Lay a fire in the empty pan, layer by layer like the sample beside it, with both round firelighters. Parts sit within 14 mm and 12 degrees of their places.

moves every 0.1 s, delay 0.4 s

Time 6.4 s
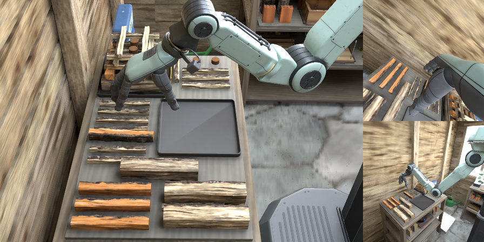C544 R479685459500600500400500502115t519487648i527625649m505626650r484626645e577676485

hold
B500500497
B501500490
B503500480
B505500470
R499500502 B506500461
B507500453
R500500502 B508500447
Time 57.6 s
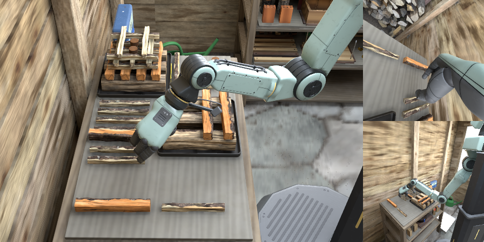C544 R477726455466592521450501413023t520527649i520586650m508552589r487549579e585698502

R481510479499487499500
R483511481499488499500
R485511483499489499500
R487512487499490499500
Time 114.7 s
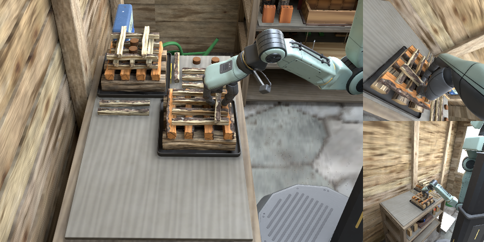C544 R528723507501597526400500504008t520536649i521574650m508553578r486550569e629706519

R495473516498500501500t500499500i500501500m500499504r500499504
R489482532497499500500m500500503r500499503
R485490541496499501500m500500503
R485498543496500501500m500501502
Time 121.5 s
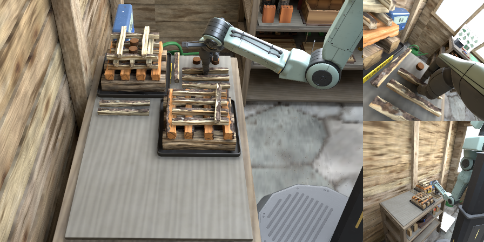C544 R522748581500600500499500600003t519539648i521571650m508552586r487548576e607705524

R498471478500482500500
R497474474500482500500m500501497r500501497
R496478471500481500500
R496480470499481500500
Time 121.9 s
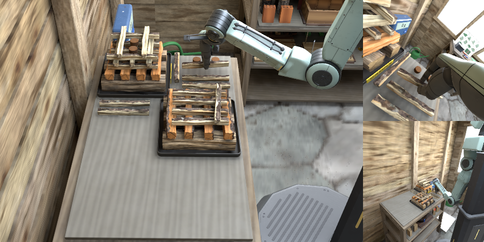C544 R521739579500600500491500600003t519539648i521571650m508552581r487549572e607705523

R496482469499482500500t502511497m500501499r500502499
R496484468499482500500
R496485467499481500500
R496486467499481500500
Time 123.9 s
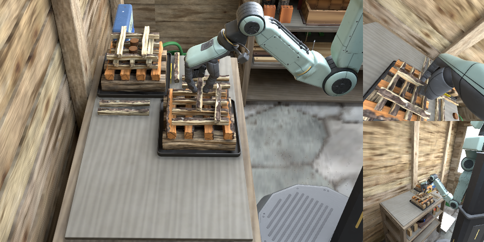C544 R514715509500600501400500507004t519539648i521571650m508554576r486552568e615706517

hold
R500505500500502500500
R500510500
R500510500500502500500
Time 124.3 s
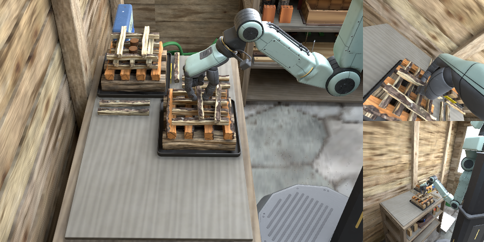C544 R513719507500600500400500500004t519539648i521571650m508554576r486552568e617706517

R500507500t502509498i501492498
R500503500t501503499i501497499
R500501500t500499500i500501500
hold
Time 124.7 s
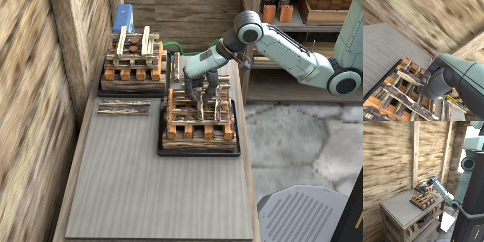C544 R513721507500600500400500501004t519539648i521571650m508554576r486552568e618706517

Rt500499500
Rt500499500i500501500
Rt500497500i499503500
Rt500496500i499504500
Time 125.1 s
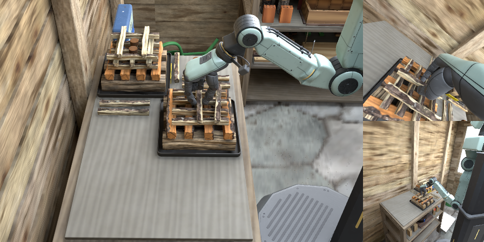C544 R513723507500600500400500503006t520538648i522572650m508554576r486552568e619706517

Rt500497500m500500501r500499501
R500498501t500499500i500503500m500498504r500498505
R500488501500502500500t500501500m500499504r500499506
R501478504500505500500m500499508r500499506
R502479513500510500500r500499506
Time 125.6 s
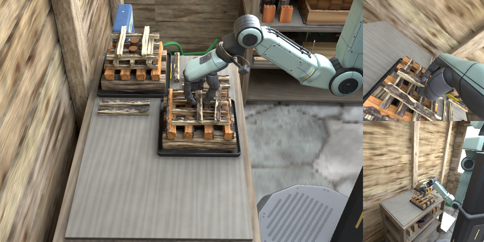C544 R513723507500600500400500503011t519535649i521575650m508554576r486552568e619706517

R503486523500515500500r500498505
R504492528500518499500m499500503r500499504
R504497529500518499500m499500503
R504501530500518500500
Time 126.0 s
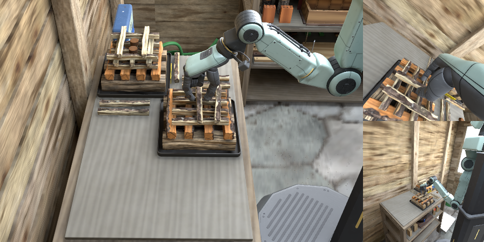C544 R514718508500600500400500506012t519534649i521578650m508553581r486550574e617706517

R505503530501518500500m500500503r500500501
R505504530501518500500
R504506530501518500500
R504507530501518500500
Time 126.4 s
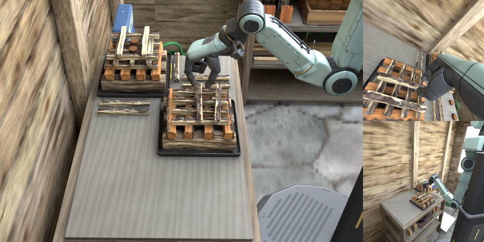C544 R515714519500600499405500531011t519534649i521578650m508552587r487549579e615706517

R504507529500518500500
R504509529500518499500
R504510529501518499500
R504510528501518500500
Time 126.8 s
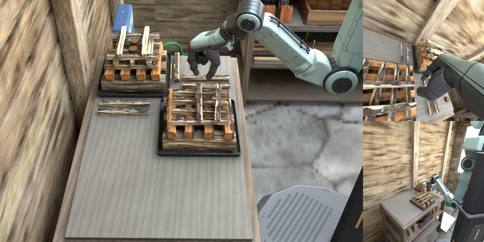C544 R517716533500600499417500556011t519534649i521578650m508552589r487549580e616706518

R504511527501518500500
R504513527501518500500
R504514526501518500500
R504516526501518500500
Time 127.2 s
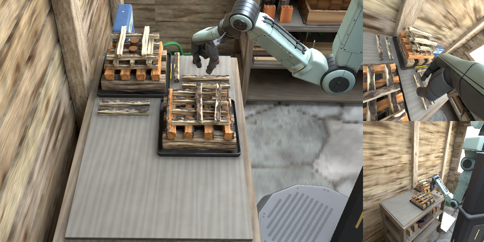C544 R518719546500600499435501576011t519534649i521578650m508552589r487549580e615706519

R503517525500518500500
R503520522500518500500
R503522519501518499500
R502523514501517499500
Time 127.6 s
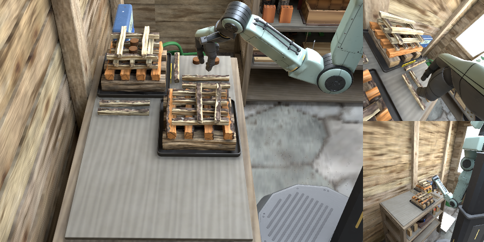C544 R520725558500600499459500591011t519534649i521578650m508552589r487549580e613706520

R501522509501515500500
R501514504501509500500
hold
R500500500500500500500
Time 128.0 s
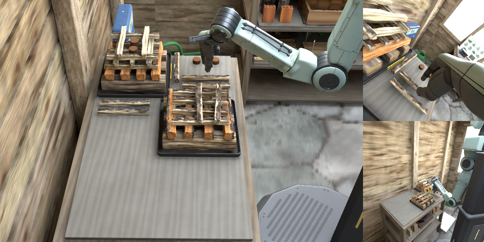C544 R521734568500600499485501599011t519534649i521578650m508552589r487549580e609705521

hold
R500501500
R500507500
R500513501500501500500
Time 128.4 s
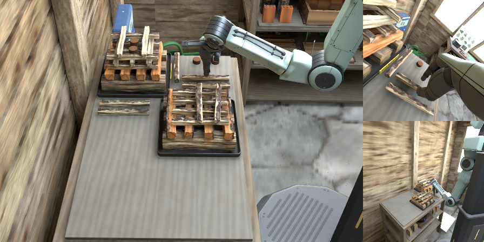C544 R522740570500600500500500600011t519534649i521578650m508552589r487549580e607705521

R501513501
R501511500
R500509500
R500507501t500501500i500497500
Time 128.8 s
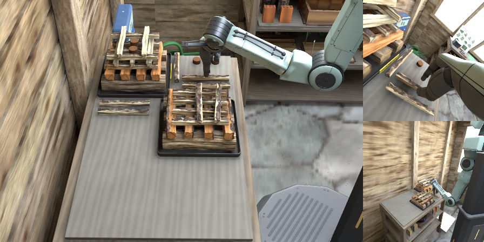C544 R522741570500600500500500600011t519534649i521578650m508552589r487549580e607705521

R500506501t500505500i500494500
R500504500
R500502500t500504500i500494500
Rt500499500i500498500
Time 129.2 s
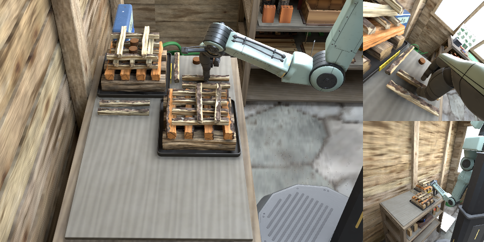C544 R522746570500600500501500600011t519534649i521578650m508552589r487549580e608705521

Rt501504499i501494498m500500499r500500499
Rt501509498i502491497m500500496r500500496
Rt501512497i502489496
Rm500500496r500500496
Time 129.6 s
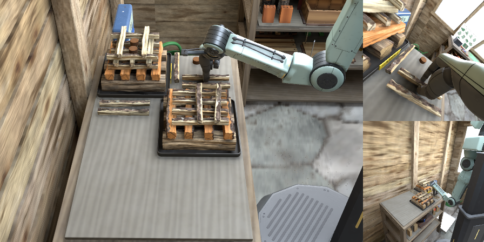C544 R522748571500600500501500600005t519538649i521573651m508552590r487549580e609705521

Rt501512497i502489497m500500496r500500497
Rm500500496r500500497
R500497500i501489497m500500496r500500497
R500487500500498500500m500500496r500501497
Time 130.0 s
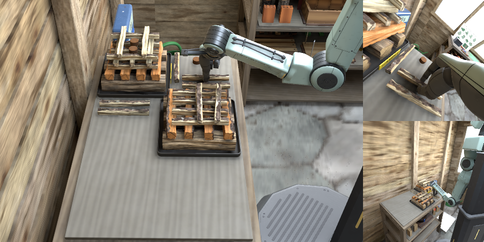C544 R522748571500600500501500600004t520539649i522571650m508552586r487549577e609705521

R499475499500495500500
R499468496500490500500m500500497r500501497
R498466492500485500500m500501497r500501497
R496468486500482500500
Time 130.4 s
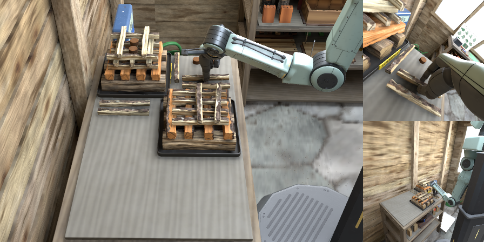C544 R522748571500600500501500600003t519539649i522571650m508553582r487549573e609705521

R493471482500481500500
R491473479500482500500m500501499r500501499
R491475476499482500500
R490478474499482500500
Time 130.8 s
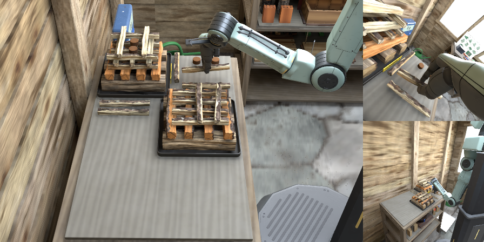C544 R521735569500600500486500599004t519539649i521571650m508553578r486550569e609705521

R490481472500482500500
R489483471500482500500
R489484470499482500500
R489486469499482500500
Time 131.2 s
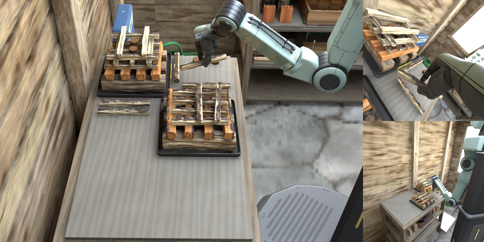C544 R518723560500600500459500591004t519539649i521571650m508554576r486551568e610705520

R489488469499482500500
R488490468499481500500
R488492468499482500500
R488494467499482500500
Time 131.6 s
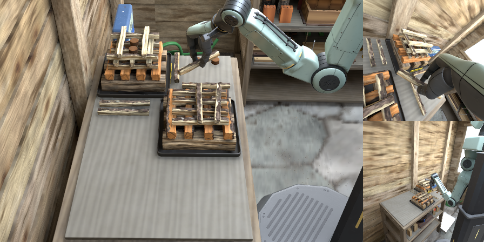C544 R513715547500600500435500576004t519539649i521571650m508555576r486551568e608705519

R488496467499482500500
R488499467500482501500
R488502467499482501500
R488507468499482500500
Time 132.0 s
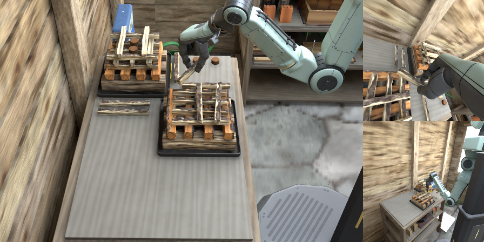C544 R508711533500600500417500556004t519539649i521571650m508555576r486551568e605705518

R489513471499482500500
R492519478499483500500
R495522487499486501500
R498515495499492501500
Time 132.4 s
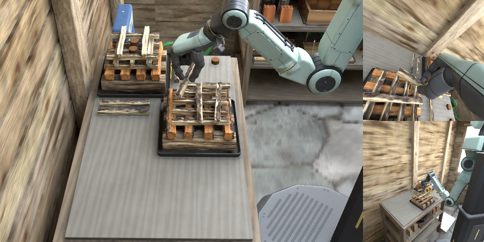C544 R503710518500600500405500530004t519539649i521571650m508555576r486551568e602704517

R500506499
hold
hold
R500506500
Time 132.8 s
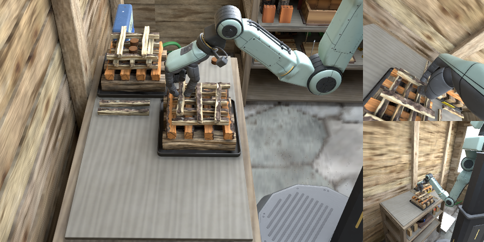C544 R500717508500600500400500506004t519539649i521571650m508555576r486551568e603704516

R501511501t503511496
R501510501
R500506500t502509498i501491498
R500503500t500503500i501497499
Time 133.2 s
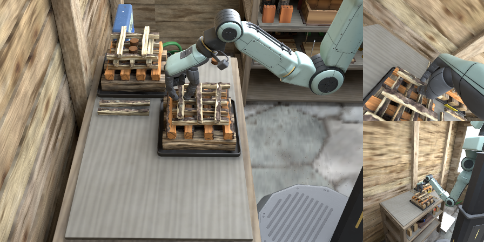C544 R500719507500600500400500503004t519539649i521571650m508555576r486551568e604705516

R500502500t499500501i500500499
Rt499499500i500501500
hold
Rt500499499i500501500
